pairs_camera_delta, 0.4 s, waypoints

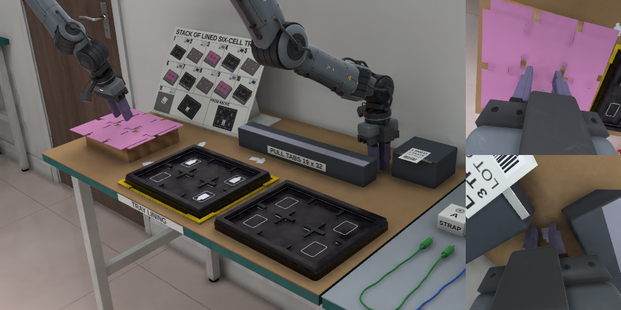R 382 30 1567, 12 94 31, -90 23 -36, 21. L -326 -122 1783, 28 73 63, 75 25 -62, 38. Base. Camera 732, -7 -90 -42

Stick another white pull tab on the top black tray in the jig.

R: position x=-6 y=-11 z=-9 rotation rx=+0.1 ry=+0.2 rz=-0.5 grip=+6 | L: position x=+0 y=+0 z=+0 | base forward=+0 left=+0 turn_left=+0.0
